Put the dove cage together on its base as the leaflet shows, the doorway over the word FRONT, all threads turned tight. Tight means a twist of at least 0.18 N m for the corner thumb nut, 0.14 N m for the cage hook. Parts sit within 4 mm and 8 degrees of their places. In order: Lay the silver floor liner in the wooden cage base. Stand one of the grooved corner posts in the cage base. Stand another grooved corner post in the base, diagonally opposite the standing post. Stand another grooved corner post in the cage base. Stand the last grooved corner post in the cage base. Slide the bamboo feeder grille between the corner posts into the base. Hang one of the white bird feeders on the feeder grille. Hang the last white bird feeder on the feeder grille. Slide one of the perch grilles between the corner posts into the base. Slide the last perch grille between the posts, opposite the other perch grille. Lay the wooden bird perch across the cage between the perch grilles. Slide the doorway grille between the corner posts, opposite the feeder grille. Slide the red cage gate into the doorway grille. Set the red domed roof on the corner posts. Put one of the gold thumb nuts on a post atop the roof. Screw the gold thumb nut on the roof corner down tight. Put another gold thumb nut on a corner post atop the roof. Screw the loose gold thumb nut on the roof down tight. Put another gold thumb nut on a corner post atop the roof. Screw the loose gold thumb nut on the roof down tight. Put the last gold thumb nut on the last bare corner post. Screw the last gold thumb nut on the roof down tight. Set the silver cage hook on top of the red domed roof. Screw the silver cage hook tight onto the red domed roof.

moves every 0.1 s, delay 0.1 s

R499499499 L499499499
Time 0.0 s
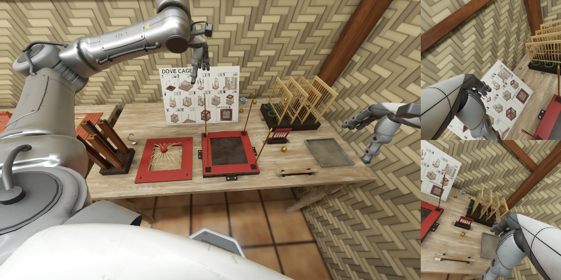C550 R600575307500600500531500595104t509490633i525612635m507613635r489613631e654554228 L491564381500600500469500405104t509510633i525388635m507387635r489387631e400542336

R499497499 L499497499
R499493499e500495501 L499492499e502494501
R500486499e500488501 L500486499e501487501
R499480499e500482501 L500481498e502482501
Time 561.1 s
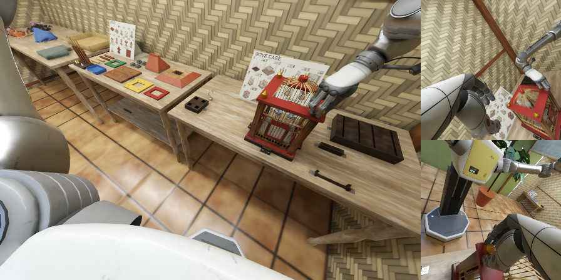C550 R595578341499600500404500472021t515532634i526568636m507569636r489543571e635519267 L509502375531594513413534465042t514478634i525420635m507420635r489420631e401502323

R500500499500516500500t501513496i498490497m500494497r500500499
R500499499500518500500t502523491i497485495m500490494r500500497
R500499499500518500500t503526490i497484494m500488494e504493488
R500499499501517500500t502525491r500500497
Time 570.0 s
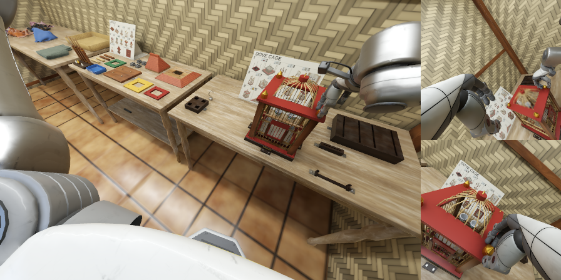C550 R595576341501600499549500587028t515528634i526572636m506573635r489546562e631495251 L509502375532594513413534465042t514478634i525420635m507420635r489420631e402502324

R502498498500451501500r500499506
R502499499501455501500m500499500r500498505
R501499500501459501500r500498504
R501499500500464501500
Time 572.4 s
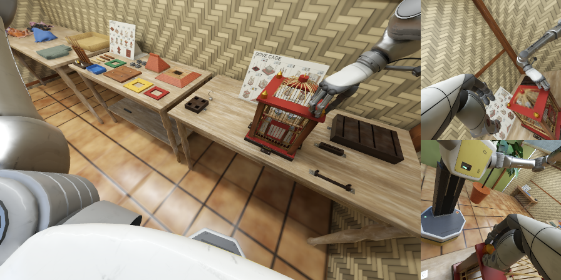C550 R595578341500600500401500485020t516532634i526569636m506568636r489543571e636518265 L509502375532594513413534465042t514478634i525420635m507420635r489420631e401502323

R500499498501541500500t502523492i498486496m500491495r500500497
R500499497501535501500t503532487i497483494m499488493
R500498498501524501500t503530488i497484494r500500497e504490483
R499498498500518500500t503529489m500489495r500500497
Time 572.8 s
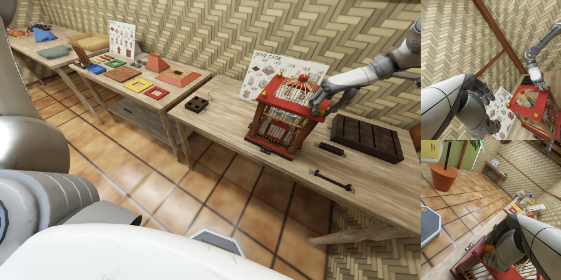C550 R595578341500600500406500534016t516534634i525567635m506566634r489543568e640513253 L509502375531594513413534465042t514478634i525420635m507420635r489420631e401502324

R499498498501517500500t503528489i498483495r500500497
R499498498501516500500t503528489r500500497
R499498497500518500500t502527490i497484495m499490496r500501497
R499499498500527499500t502524491i497485495m499491496r500501497e495481488
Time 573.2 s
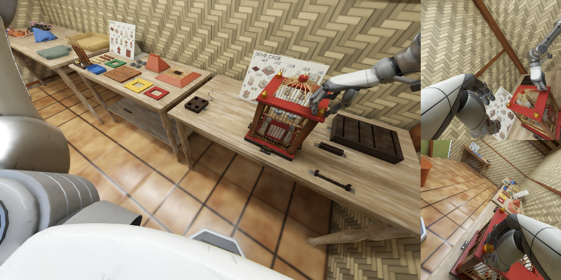C550 R595578341500600500418500557016t516534634i527567636m507566634r489544564e641509247 L509502375531594513413534465042t514478634i525420635m507420635r489420631e401502323

R500499498500536499500t502523492i497486495
R499499498501537499500t502521492i498487495m500493497r500501498
R499499497501534500500t501520493
R498499497501534500500t501520493i498488496m500494497r500501499e499497497
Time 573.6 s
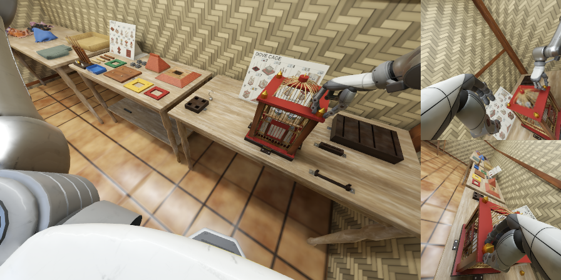C550 R596578341501600499455501589016t516534634i526567636m506566635r489545561e638500241 L509502375532594513413534465042t514478634i525420635m507420635r489420631e402502324

R498499498501536500500t502521493i497487496m500493497r500502499
R498499498501541500500t502521493
R498499499500546499500t502521493i497486496
R497499499500549499500t501521493i497485495m500492497e482489532
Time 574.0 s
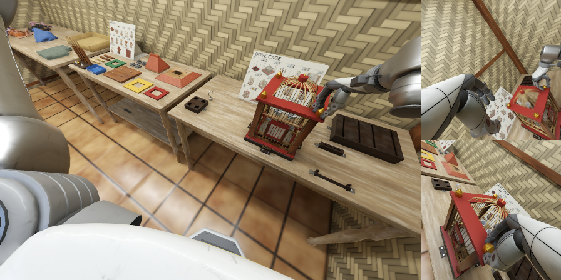C550 R595578340500600500512500599016t516535634i526568636m506566635r489547560e638499241 L509502375531594513413534465042t514478634i525420635m507420635r489420631e401502324

R497499500500549499500t502521493
R498499500500543499500t501521493i498486495m500493497e472484537
R498499500500535499500t501520493i498487496
R498498500500521499500t501520493
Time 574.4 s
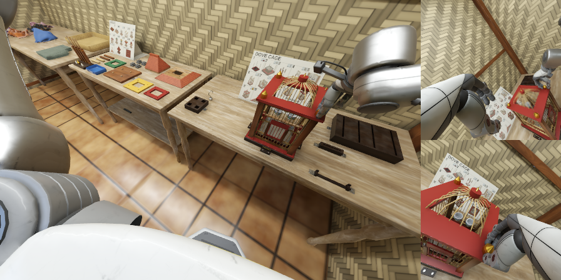C550 R595578340499600500571500570016t516534634i526567636m507566635r489547560e629494254 L509502375531594513413534465042t514478634i525420635m507420635r489420631e401502324

R499498500499508499500t501520493m500494498
Rt501520493
Rt501520493
Rt501516495i498490497m500495498
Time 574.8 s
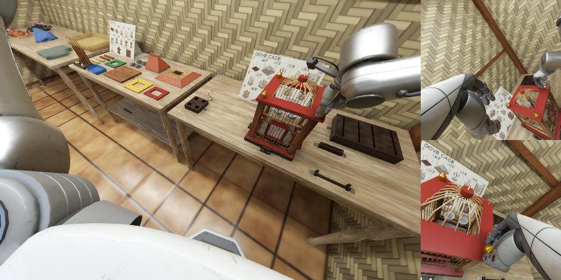C550 R595578341500600499580500560016t516534634i526567636m507566635r489547560e625492259 L509502375531594513413534465042t514478634i525420635m507420635r489420631e401502324

R499499500500499500500t500506498i499496499m500498499
R499499500500498500500t500499500i500501500m500501500
R499499499500496500500
R499499499500494500500i500501500m500501500
R499497499500489500500t500499500i500501500m500501500
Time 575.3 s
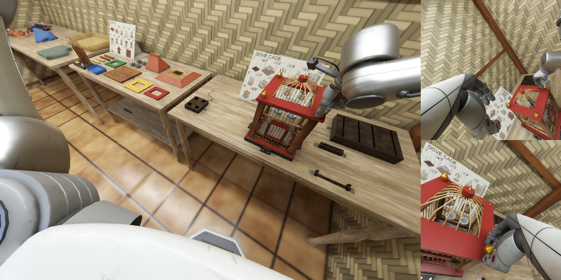C550 R595578341500600499578500563020t515532634i526568636m507567635r489547560e626493258 L509502375531594513413534465042t514478634i525420635m507420635r489420631e401502324

R499496499500482500500t500498500i500502500m500502500
R500495499501470500500t499495500i500506500m500506500r500499503e518508477
R500495498501458501500t499496500i500505500m500506500r500499505e522512468
R501497497500452501500t500498500r500499506e522514467
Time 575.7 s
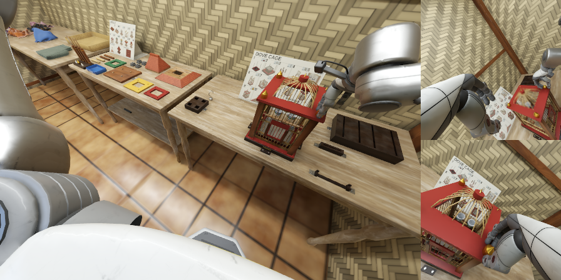C550 R595577341501600499557500582025t515530634i526571636m507571635r489547561e631495251 L509502375532594513413534465042t514478634i525420635m507420635r489420631e402502323

R502499498500451501500i500500499m500501500r500499506
R502499499501455501500m500499500r500499505
R501498500501460501500r500498504
R501498500500464501500
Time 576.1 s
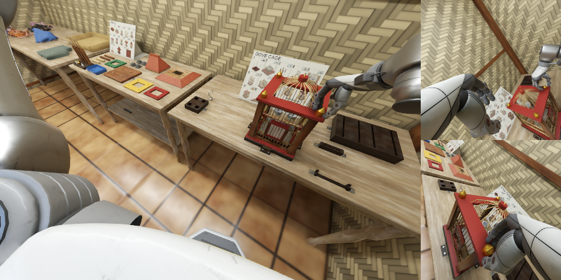C550 R595576340501600499489501599031t515527634i526574635m507574635r489545568e638499240 L509502375531594513413534465042t514478634i525420635m507420635r489420631e401502324

R500498500500466501500
R500499499500465500500r500500501
R500500499500462500500
R499499499499458501500e504526527
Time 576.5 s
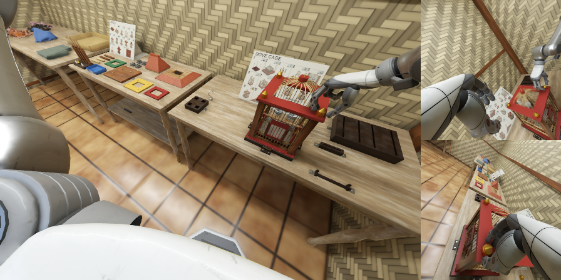C550 R596576341502600500440501580030t515528634i526574635m507574635r489544571e640502241 L509502375532594513413534465042t514478634i525420635m507420635r489420631e402502324

R499499499499453501500
R498500499499451501500e493525542
R498502499498451501500
R498502500498456500500e483518545
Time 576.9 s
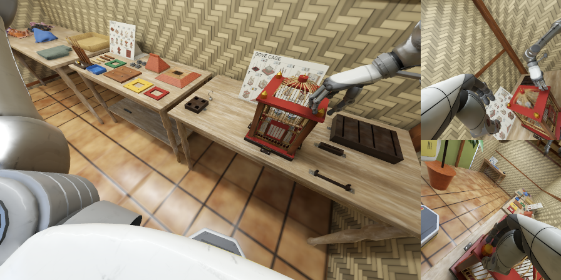C550 R596576341501600502403500524030t515528634i526574635m507574635r489544571e640513253 L509502375531594513413534465042t514478634i525420635m507420635r489420631e401502324

R498504499499463500500
R498503499499477500500
R499501498
hold
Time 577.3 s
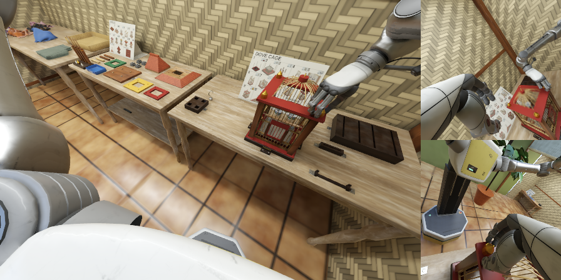C550 R595578341499600502404500472030t515528634i526574635m507574635r489544571e635519266 L509502375531594513413534465042t514478634i525420635m507420635r489420631e401502323

hold
Rt500501500m500499500
R500499499500502500500t501504500i500496500m500495500
R500499499500504500500t501505500i500493500m500495500
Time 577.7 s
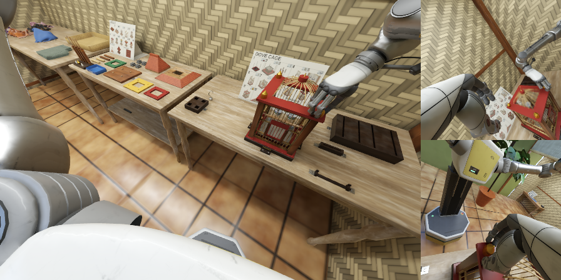C550 R595578341499600501404500471030t515528634i526574635m507573635r489544571e635519267 L509502375531594513413534465042t514478634i525420635m507420635r489420631e401502324

R500499499500506500500t501505500i500491500m500495500
R500499498500512500500t501504500i500496500m500499500e503497494
R500499498500519500500t501504500i499501500
R500500498500532500500t501510497i498494498m500494498r500500499e510490476
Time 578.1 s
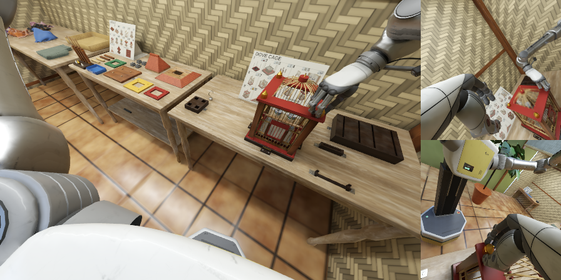C550 R595578341500600500402500481020t516532634i527568636m507569636r489544571e636518265 L509502375532594513413534465042t514478634i525420635m507420635r489420631e401502323

R500500498500543500500t502521492i498488496m499488495r500500497
R500499498501548500500t503528488i497483494m499486493e509480464
R500499498501549500500t503527489m499488494r500500497
R500499498501547500500t502527489i497483494m500488495r500500497
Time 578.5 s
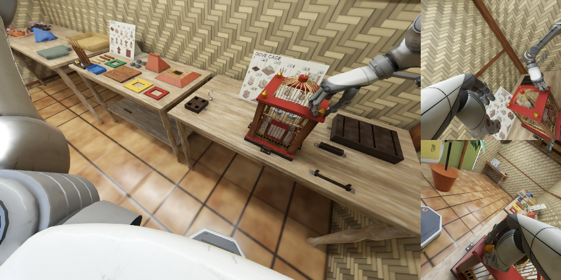C550 R595578341501600499408501539016t516535634i526568635m506566634r489544569e640511251 L509502375531594513413534465042t514478634i525420635m507420635r489420631e401502324

R500499498501542500500t502528489r500500497e492470480
R499499498501538500500t502528489r500500497
R498499498501534499500t502526489r500501497e493483492
R498498498501534499500t502525490i497485495m499490496r500501497e501500496
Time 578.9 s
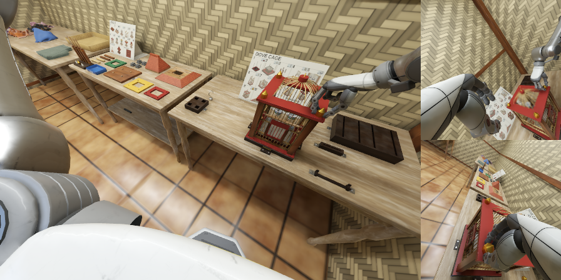C550 R596578341500600499450501587016t516535634i527568635m507566635r489544565e638499241 L509502375531594513413534465042t514478634i525420635m507420635r489420631e402502324

R498499498501536500500t502524491r500501497
R498499498501541500500t501523492i497486496m500491496
R498499499500546499500t501522492r500501498
R498499499500549499500t501521492e482488532
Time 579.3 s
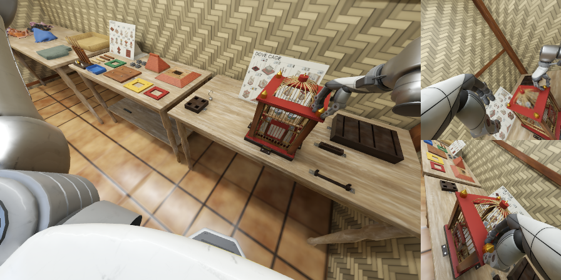C550 R595578340500600500503500600016t516535634i527568635m506566635r489545562e638499241 L509502375531594513413534465042t514478634i525420635m507420635r489420631e401502324

R498499499500549499500t501521493i497487496m500492497r499501499
R498499500500543499500t501520493i497488496
R498499500500535499500t501520493i497487496e473487532
R499498499499521499500t501520493i498488496m499493497
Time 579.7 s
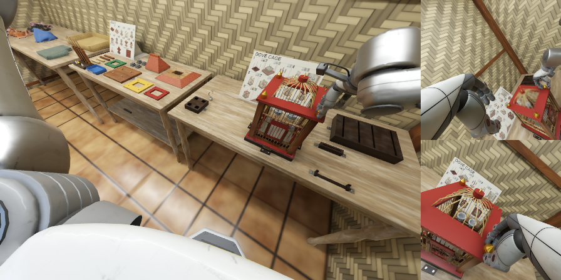C550 R595578340499600500567500574016t516534634i526567636m507566635r489546560e630495254 L509502375531594513413534465042t514478634i525420635m507420635r489420631e401502324

R499498499499508499500t501520493
Rt501519494
Rt501520494
Rt500516495i498490497m500494498
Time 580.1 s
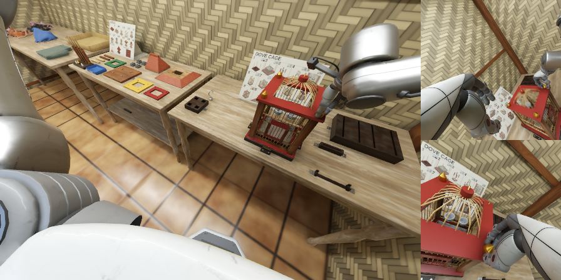C550 R595578340500600500580500560016t516534634i527568636m506566635r488546560e625492258 L509502375531594513413534465042t514478634i525420635m507420635r489420631e401502324

R499499500500499499500t500506498i499496499m500498499
R499499500500498500500t500500499i500501500m500501500
R499499499500496500500t500500499
R499498499500494500500t500499500i500501500m500501500
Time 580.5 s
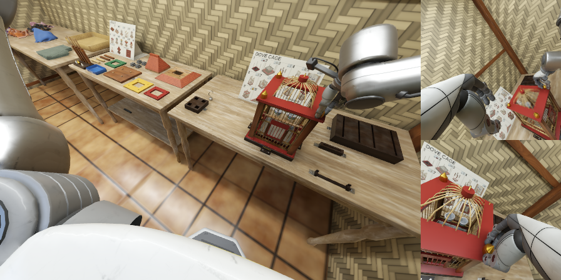C550 R595578341500600500579500562018t516533634i527568636m506567635r488546560e625492259 L509502375531594513413534465042t514478634i525420635m507420635r489420631e401502324

R500497499500489500500i500501500m500501500
R500496499500482500500t500498500i500502499m500502499
R500496498500470500500t499496500i500505500m500506500r500499503
R500496498500458501500i499504500m501506500r501498506e523513469
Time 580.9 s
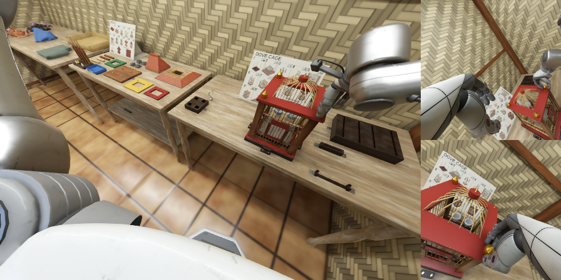C550 R595577341501600500567500574022t515531634i527570636m506569635r488546560e629494254 L509502375532594513413534465042t514478634i525420635m507420635r489420631e402502324

R501497498500452501500r501497507e522513467
R502498498501451501500m500501500r500499507
R502499499501455501500m500499500
R501498500501460501500r500500503e501498493
